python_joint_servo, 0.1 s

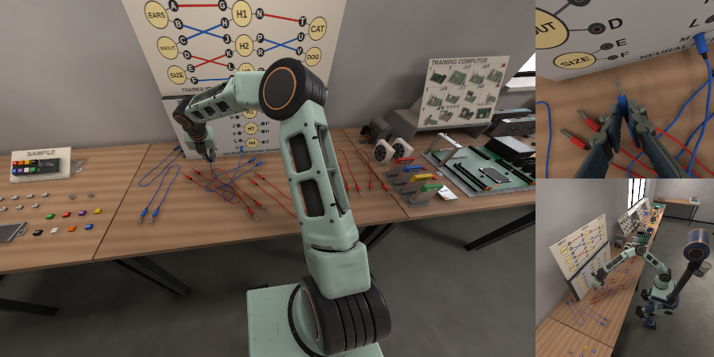R joints -4 46 43 82 -54 52 62, 623 300 78, 37 3 -93, 4 -100 -2, 12. Torso joints 237. Base. Head -7 47. Camera -2 125 592, 67 -9 -73, -13 -99 0
arm.servo_j([-0.067, 0.809, 0.757, 1.435, -0.945, 0.899, 1.078])
arm.gripper.move(0.012)
torso.move(0.237)
base.move(0.000, 0.000, 0.000)
head.move(-0.127, 0.825)

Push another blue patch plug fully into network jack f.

arm.servo_j([-0.093, 0.841, 0.736, 1.386, -0.948, 0.915, 1.088])
arm.gripper.move(0.000)
head.move(-0.127, 0.824)
